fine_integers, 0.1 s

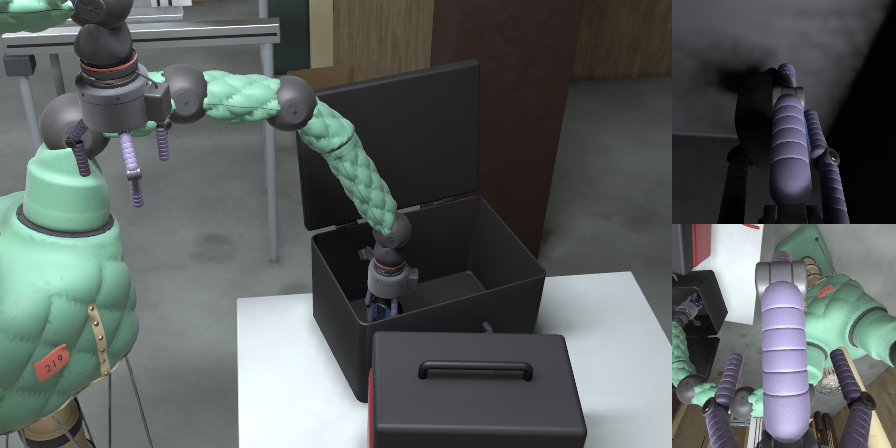R 419 5 1527, 0 0 -100, 0 -100 0, 102. L 393 606 820, -3 -1 -100, 9 -100 1, 46. Camera 1192 -529 2167, -50 61 -62, 77 63 0
41941,533,152745,31402,-7,-21,10194,39325,60640,81972,31289,1447,-422,4589

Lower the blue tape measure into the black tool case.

41939,533,152740,31408,-7,-16,10197,39303,60610,76304,31367,1474,-350,3644
